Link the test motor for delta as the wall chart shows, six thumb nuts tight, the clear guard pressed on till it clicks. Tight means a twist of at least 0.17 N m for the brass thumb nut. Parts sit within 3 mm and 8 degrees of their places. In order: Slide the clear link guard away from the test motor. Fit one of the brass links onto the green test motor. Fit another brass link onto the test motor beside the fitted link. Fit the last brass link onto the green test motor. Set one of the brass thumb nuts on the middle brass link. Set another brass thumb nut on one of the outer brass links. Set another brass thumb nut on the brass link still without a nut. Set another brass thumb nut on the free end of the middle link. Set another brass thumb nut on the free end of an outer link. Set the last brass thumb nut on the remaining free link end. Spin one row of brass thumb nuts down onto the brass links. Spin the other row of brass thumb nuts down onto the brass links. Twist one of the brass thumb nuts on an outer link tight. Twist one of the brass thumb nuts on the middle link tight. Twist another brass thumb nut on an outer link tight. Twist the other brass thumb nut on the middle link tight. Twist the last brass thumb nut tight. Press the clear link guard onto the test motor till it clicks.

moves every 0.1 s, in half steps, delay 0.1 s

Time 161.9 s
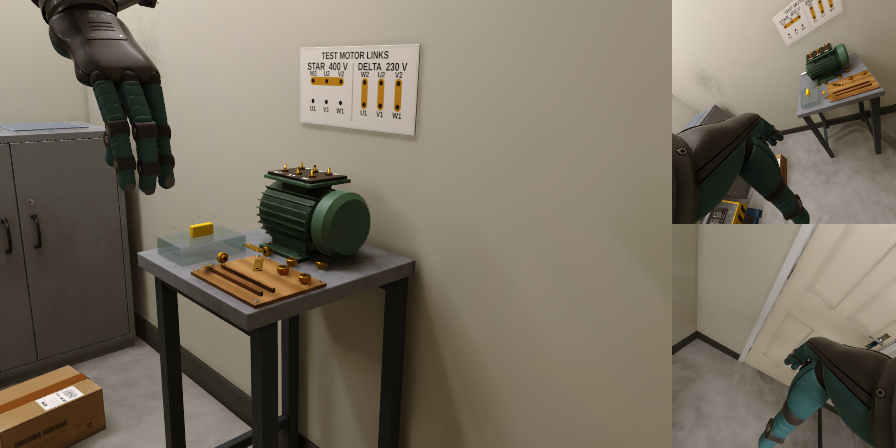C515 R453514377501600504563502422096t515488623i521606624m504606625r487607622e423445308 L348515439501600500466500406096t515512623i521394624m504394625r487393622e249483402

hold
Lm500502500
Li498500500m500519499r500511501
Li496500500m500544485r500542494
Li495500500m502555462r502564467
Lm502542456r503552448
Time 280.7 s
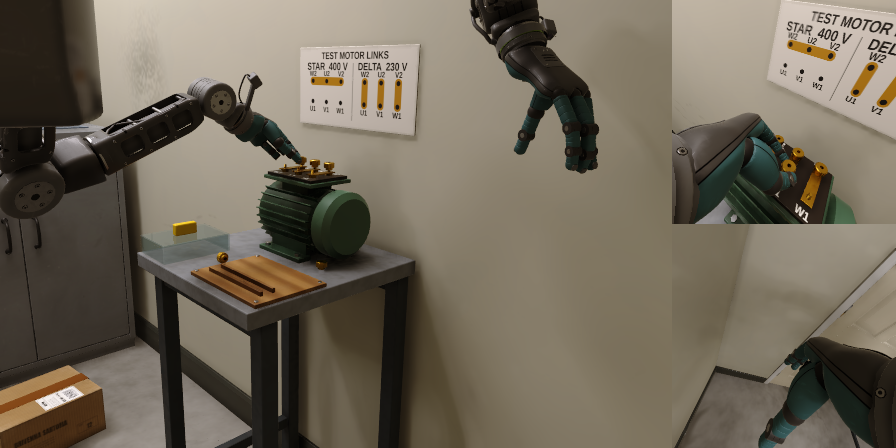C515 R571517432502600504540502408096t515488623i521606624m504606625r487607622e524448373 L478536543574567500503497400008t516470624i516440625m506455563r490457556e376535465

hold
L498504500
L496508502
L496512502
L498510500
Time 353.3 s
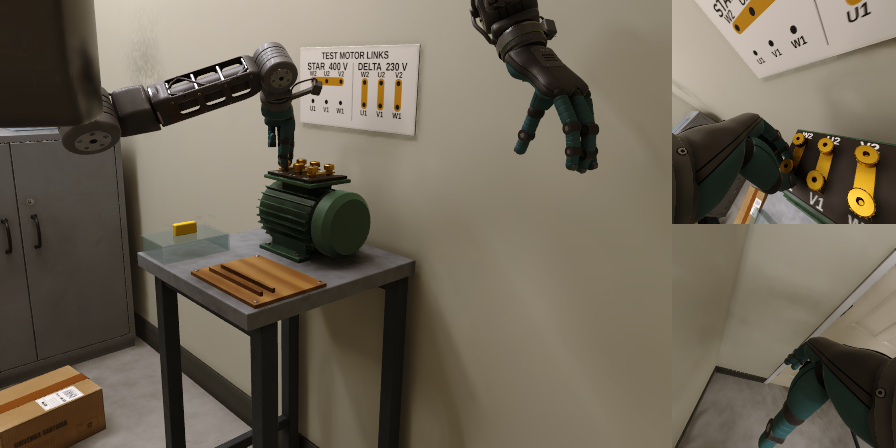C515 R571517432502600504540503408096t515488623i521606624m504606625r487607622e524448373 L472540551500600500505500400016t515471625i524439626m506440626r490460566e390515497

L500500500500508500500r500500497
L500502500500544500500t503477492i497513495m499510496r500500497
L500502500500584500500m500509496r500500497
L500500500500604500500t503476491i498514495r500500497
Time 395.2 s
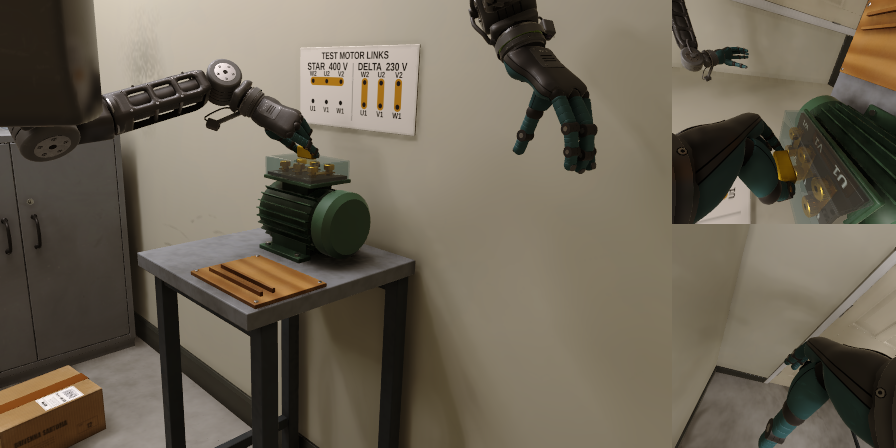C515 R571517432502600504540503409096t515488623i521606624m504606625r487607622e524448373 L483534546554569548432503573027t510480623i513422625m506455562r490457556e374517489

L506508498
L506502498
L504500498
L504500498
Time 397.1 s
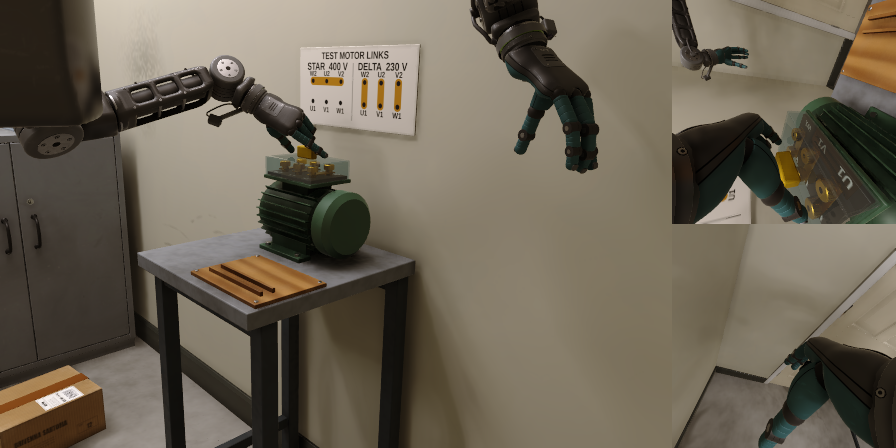C515 R571517432502600504540503408096t515488623i521606624m504606625r487607622e524448373 L483533546553570547432502573066t515509624i514399625m506457571r490458562e375516490

Lr500501503
L500500500t500499500
L498492498
L494480494
L482466489
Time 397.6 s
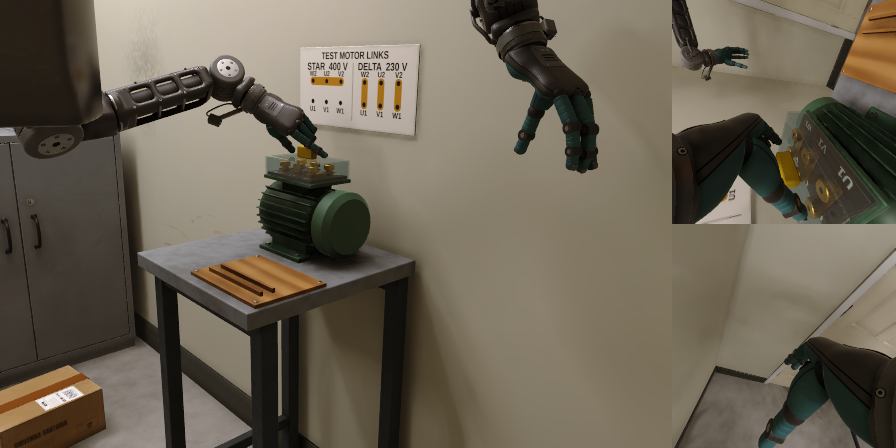C515 R571517432502600504540502408096t515488623i521606624m504606625r487607622e524448373 L483533546553570547432502573064t515507624i515399625m506456574r490460566e374516490

L461454481
L439450472
L421452469
L417460469
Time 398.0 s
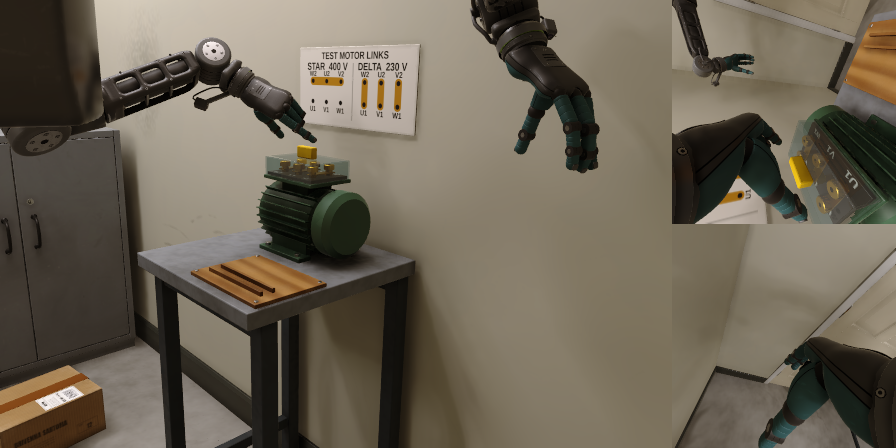C515 R571517432502600504540503408096t515488623i521606624m504606625r487607622e524448373 L476524542553570548432502573064t515507624i515399625m506456574r490460566e368515488

L425470471
L441480476
L457486484
L476492491
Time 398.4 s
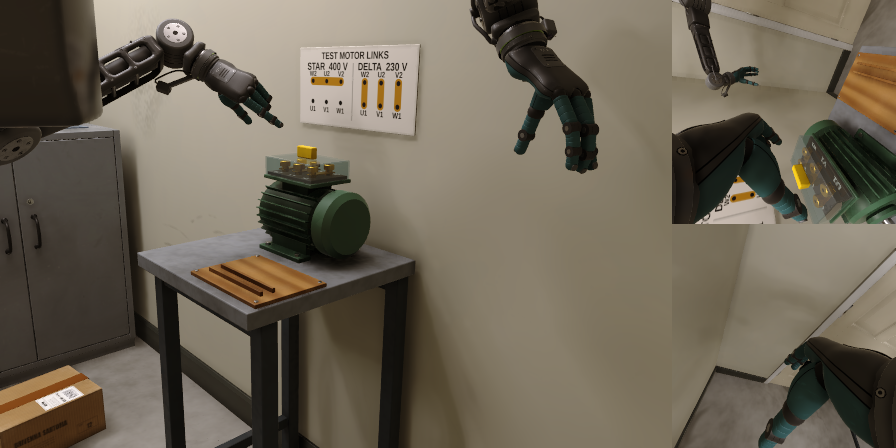C515 R571517432502600504540503408096t515488623i521606624m504606625r487607622e524448373 L460517536553570548432502573064t515507624i515399625m506456574r490460566e360517479

L490498496
hold
hold
hold
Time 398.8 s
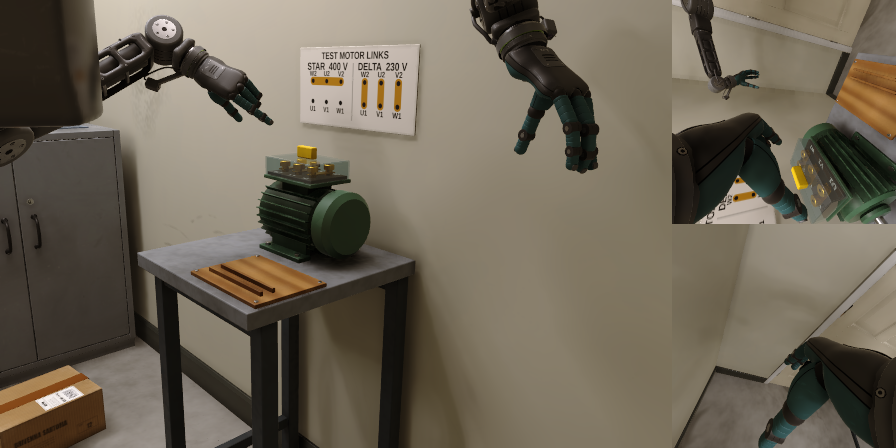C515 R571517432502600504540503408096t515488623i521606624m504606625r487607622e524448373 L456516534553570548432502573064t515507624i515399625m506456574r490460566e359518477

hold
hold
hold
hold
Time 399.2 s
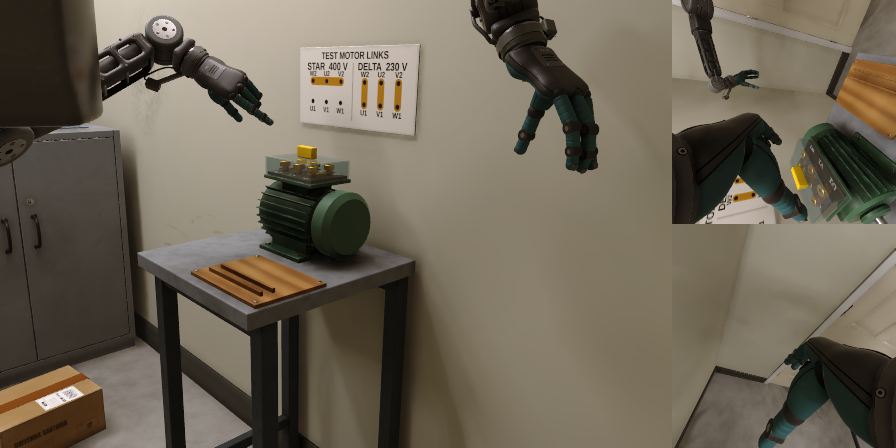C515 R571517432502600504540502408096t515488623i521606624m504606625r487607622e524448373 L456516534553570548432502573064t515507624i515399625m506456574r490460566e359518477

hold
hold
hold
hold
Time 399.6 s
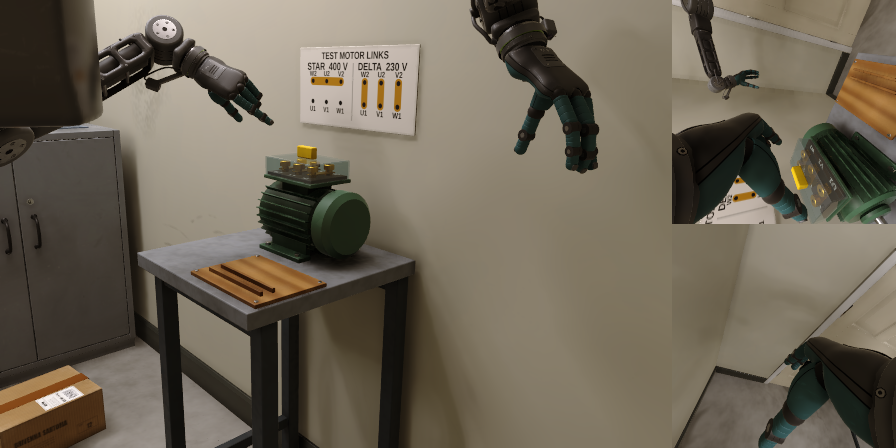C515 R571517432502600504540502408096t515488623i521606624m504606625r487607622e524448373 L456516534553570548432502573064t515507624i515399625m506456574r490460566e359518477

done
